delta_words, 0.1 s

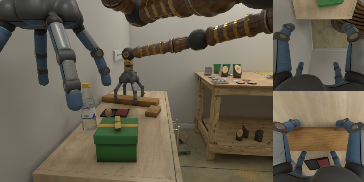R -52 333 1099, 0 100 0, 40 0 -92, 158, tips 0 -90 179, 88 0 179, 0 88 179, -88 0 179. L -159 74 325, 0 100 0, 79 0 62, 195, tips 0 110 179, 110 0 179, 0 -110 179, -110 0 179. Camera 370, 0 25 97, 100 2 0

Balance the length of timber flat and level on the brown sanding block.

R down 8 tipaway 0 close 8t500504500i495500500m500495500r505500500 L tipaway 0
